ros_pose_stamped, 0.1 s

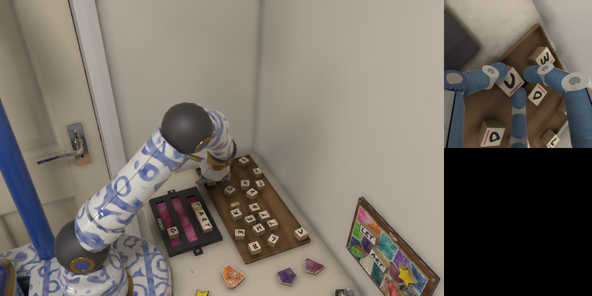R 410 356 42, -3 55 -83, 85 45 27, 23, tips 0 -22 146, 13 8 144, -18 12 146. Camera 203 -620 934, 19 76 -62, 97 -25 -1
pose: {position: {x: 0.4100, y: 0.3563, z: 0.0417}, orientation: {x: -0.461, y: -0.839, z: -0.245, w: 0.152}}
gripper: {position: 0.0233}
thumb: {thumb_x: 0.0000, thumb_y: -0.0219, thumb_z: 0.1463}
index: {index_x: 0.0134, index_y: 0.0081, index_z: 0.1443}
middle: {middle_x: -0.0177, middle_y: 0.0119, middle_z: 0.1460}

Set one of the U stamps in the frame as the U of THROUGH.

pose: {position: {x: 0.4083, y: 0.3542, z: 0.0607}, orientation: {x: -0.449, y: -0.848, z: -0.241, w: 0.147}}
gripper: {position: 0.0087}
thumb: {thumb_x: 0.0000, thumb_y: -0.0189, thumb_z: 0.1446}
index: {index_x: 0.0128, index_y: 0.0080, index_z: 0.1447}
middle: {middle_x: -0.0146, middle_y: 0.0070, middle_z: 0.1440}
